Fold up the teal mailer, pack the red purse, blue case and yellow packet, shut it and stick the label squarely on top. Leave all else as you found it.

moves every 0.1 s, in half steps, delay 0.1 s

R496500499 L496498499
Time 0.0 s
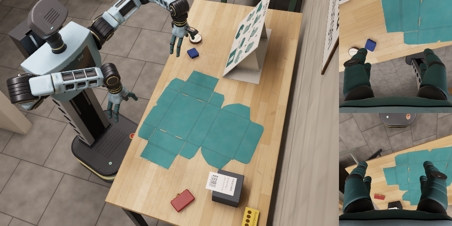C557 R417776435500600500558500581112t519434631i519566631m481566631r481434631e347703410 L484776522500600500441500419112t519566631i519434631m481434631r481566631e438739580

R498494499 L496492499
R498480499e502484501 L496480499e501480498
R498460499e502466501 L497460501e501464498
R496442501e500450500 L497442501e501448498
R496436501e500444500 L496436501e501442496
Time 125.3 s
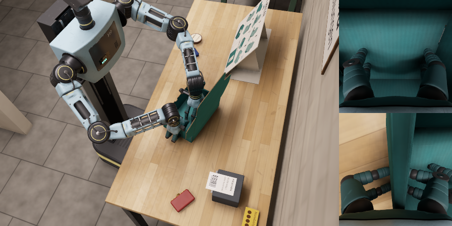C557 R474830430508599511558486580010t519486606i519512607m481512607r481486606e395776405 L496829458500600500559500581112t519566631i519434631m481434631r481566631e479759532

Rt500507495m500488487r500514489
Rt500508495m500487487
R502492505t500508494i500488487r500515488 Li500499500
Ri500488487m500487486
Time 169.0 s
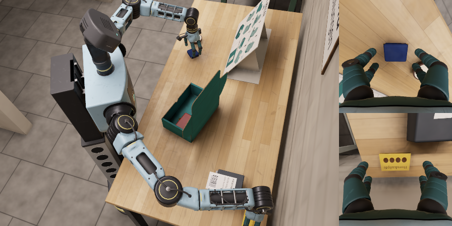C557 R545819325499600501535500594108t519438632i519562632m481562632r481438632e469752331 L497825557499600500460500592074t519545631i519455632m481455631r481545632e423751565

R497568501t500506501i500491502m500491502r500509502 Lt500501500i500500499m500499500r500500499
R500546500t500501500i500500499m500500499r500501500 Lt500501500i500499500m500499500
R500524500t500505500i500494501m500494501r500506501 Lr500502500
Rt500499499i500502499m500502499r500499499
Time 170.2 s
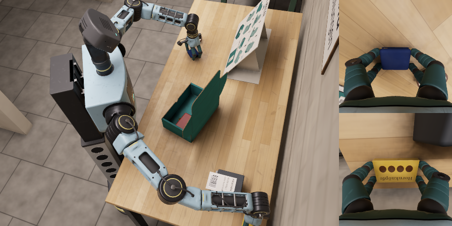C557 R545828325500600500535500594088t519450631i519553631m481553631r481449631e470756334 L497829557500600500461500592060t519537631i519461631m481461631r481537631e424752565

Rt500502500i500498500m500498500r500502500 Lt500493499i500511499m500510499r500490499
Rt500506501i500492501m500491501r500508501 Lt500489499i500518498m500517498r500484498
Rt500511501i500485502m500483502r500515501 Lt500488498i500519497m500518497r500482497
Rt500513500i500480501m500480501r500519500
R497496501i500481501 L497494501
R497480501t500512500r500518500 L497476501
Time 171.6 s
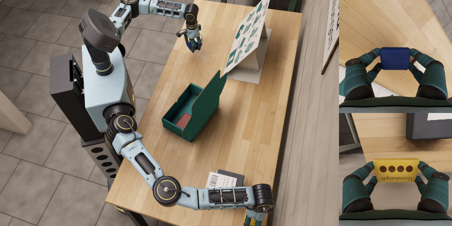C557 R545807325500600500535500594084t519452631i519551631m481551631r481452631e468749330 L497813557500600500461500592057t519536631i519463631m481463631r481536631e422748566

hold
hold
R494470517500504500500 L494488456500494500500
R489444532500508500500 L488478411500486500500e509494499
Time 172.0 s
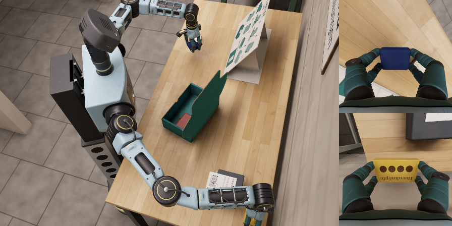C557 R545805326500600500536500593084t519452631i519551631m481551631r481452631e468749330 L497812554500600500459500591057t519536631i519463631m481463631r481536631e422748566

R484432554500512500500e489478488 L484470374500480500500e517494495
R480442565500518500500 L483468361500476500500
R478462581500522500500 L484466357498476499500
R474480593500526500500 L485466355498476499500
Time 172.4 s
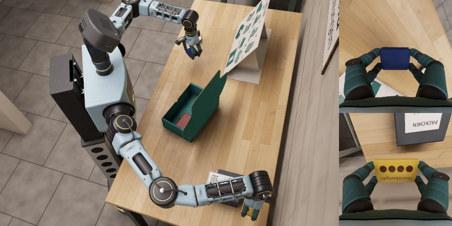C557 R542797335500600500543500590084t519452631i519551631m481551631r481452631e466746328 L495808535500600501449500586057t519536631i519463631m481463631r481536631e425747565

R474490601500526500500 L485466355498476499500
R471494602502528501500 L484466357498476499500
R471494602502528501500 L484466357499476502500e576506465
R470494604502528501500 L486470356497476501500
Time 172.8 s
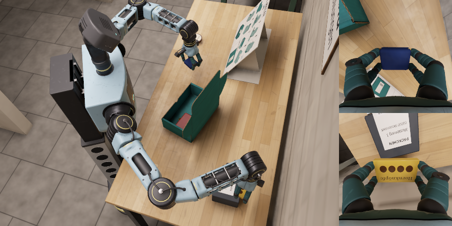C557 R538796351501600499556500583084t519452631i519551631m481551631r481452631e465746327 L493803512500600500438500579057t519536631i519463631m481463631r481536631e434749561

R472494605502528501500 L495478356498476499500
R474494601502528501500 L503490357498476499500
R480496571502520501500 L514500357498476499500
L521508359498476499500
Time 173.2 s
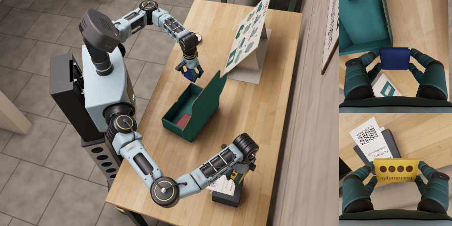C557 R535795366501600499568500573084t519452631i519551631m481551631r481452631e467748329 L493800489500600500428500569057t519536631i519463631m481463631r481536631e449751551

R493498514 L524518364498476499500
L521532378498478499500e568518407
Re504494501 L514558412498484499500
L508580448
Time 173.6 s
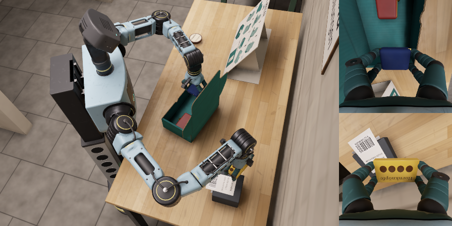C557 R534795368500600500569500572084t519452631i519551631m481551631r481452631e468748330 L497806467500600500420499559057t519536631i519463631m481463631r481536631e461754536

L503602478
L500610494
L498602499
L497582501
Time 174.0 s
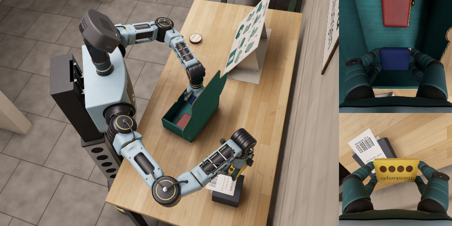C557 R534795368500600500569500572084t519452631i519551631m481551631r481452631e468747329 L498821465500600500419500559057t519536631i519463631m481463631r481536631e461761532

L497552503
hold
hold
hold
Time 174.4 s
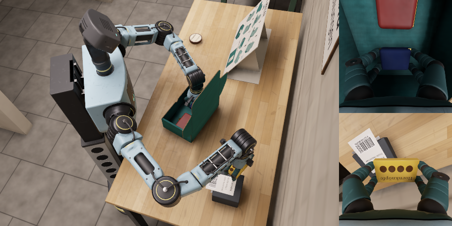C557 R534795368500600500569500572084t519452631i519551631m481551631r481452631e468747329 L497828465500600500419500559057t519536631i519463631m481463631r481536631e460764532

hold
L497500501t500492499i500514498m500513498r500487498
Lt500497500i500505500m500504500r500496500
Lt500501500i500499500m500499500r500501500
Lt500503500i500497500m500497500r500503500
Lt500505500i500495500m500495500r500505500
Lt500506500i500495500m500495500r500506500
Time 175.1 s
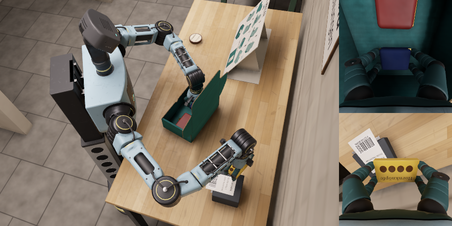C557 R534795368500600500569500572084t519452631i519551631m481551631r481452631e468747329 L497828465500600500419500559065t519540631i519459631m481459631r481539631e460764532

Lt500504500i500497500m500498500r500504500
Li500499500
L499494502t500503500i500498500m500498500r500503500
L499468502
L499436502t500503500i500497500m500497500r500503500
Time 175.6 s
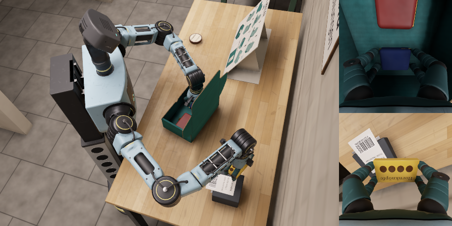C557 R534795368500600500569500572084t519452631i519551631m481551631r481452631e468747329 L498827465500600500419500559072t519544631i519456631m481456631r481543631e460764532

L497400501
L495376502t500499500i500500499m500500499r500501500e513448511
L490366511495496502500t500499500i500501500m500501500r500499500e505446523
L484364522486490504500t500495500i500505500m500504500r500496500e494446536
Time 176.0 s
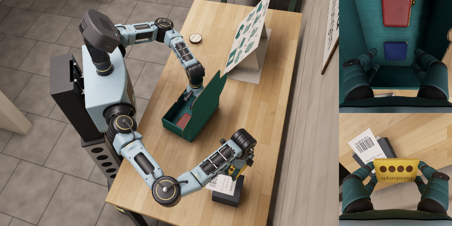C557 R534795368500600500569500572084t519452631i519551631m481551631r481452631e468747329 L497812465500600499419501559074t519545631i519455631m481455631r481545631e462757534

L474372538475482506500i500505500m500505500r500494500
L468378550465478509500t500495500i500505500r500496500
L463382559460474512500t500495500i500505500m500505500r500495500
L459384562457472513500t500497500i500504500m500504500
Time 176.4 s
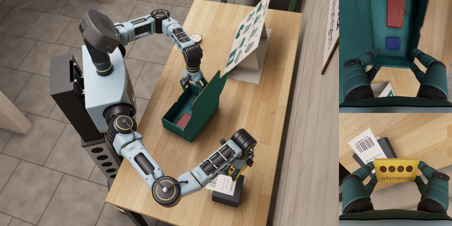C557 R534795368500600500569500572084t519452631i519551631m481551631r481452631e468747329 L494792470498599485414506551064t519540631i519460631m481460631r481540631e455751545

L458386561457472513500t500493499i500510499m500510499r500490499
L459392558460474512500t500495500i500505500m500505500r500495500
L470422543471482509500t500498500i500503500r500497500
L483456524483490505500t500494500i500509499m500509499r500491499
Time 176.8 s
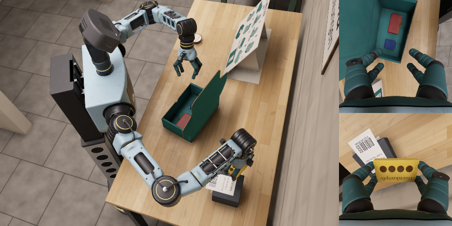C557 R534795368500600500569500572084t519452631i519551631m481551631r481452631e468747329 L488773479496593463407510535051t519534630i519467631m481467631r481534631e443748556

Lt500499500i500500501m500501500r500499500
R500500500 L497494501497498501500i500499500m500499500
L497498501
Li500498500
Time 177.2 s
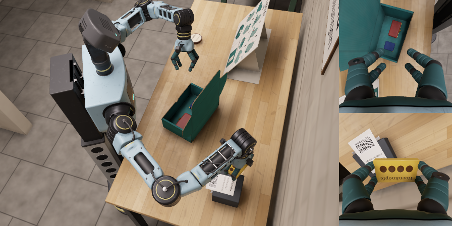C557 R534795368500600500569500572084t519452631i519551631m481551631r481452631e468747329 L487770481496591458406510532049t519532631i519468631m481468631r481532631e441748558

hold
Lr500501500 B499502497
B497508490
B494517479
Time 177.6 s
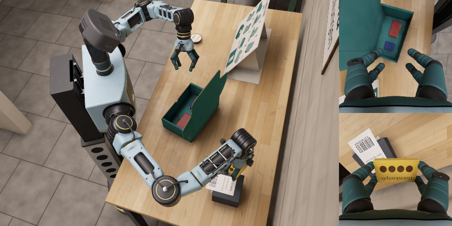C557 R534795368500600500569500572084t519452631i519551631m481551631r481452631e466747330 L487770481496591458406510532049t519532631i519467631m481467631r481532631e442748558

B491526467
B488534456
B486542446
B484549438
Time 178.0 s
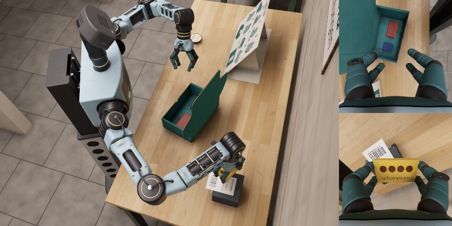C557 R516795364500600500578500563084t519452631i519551631m481551631r481452631e445747335 L484770483491591459411510544049t519532631i519467631m481467631r481533631e449748565

B483554431
B482558426
B482562421
B481564419
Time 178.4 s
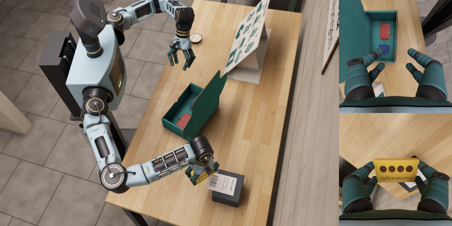C557 R491795363500600500588500547084t519452631i519551631m481551631r481452631e411747350 L481770486483591462420510559049t519532631i519467631m481467631r481533631e464748574

B481564418
B481563420
B481560423
B482556428
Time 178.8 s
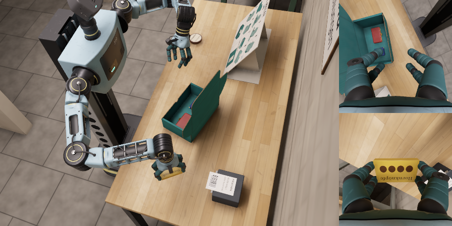C557 R458795369500600500597500525084t519452631i519551631m481551631r481452631e378747375 L477770491475591467436510576049t519532631i519467631m481467631r481533631e481748580

B484552434
B486546441
B487539450
B489530460
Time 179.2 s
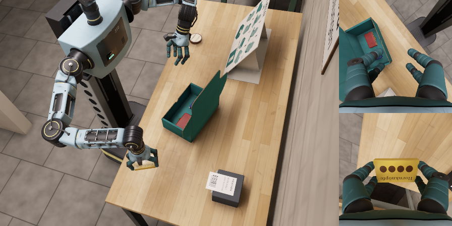C557 R435795379500600500600500507084t519452631i519551631m481551631r481452631e358747398 L476770495469591472452510587049t519532631i519467631m481467631r481533631e496748582

B492522471
B495513483
hold
hold
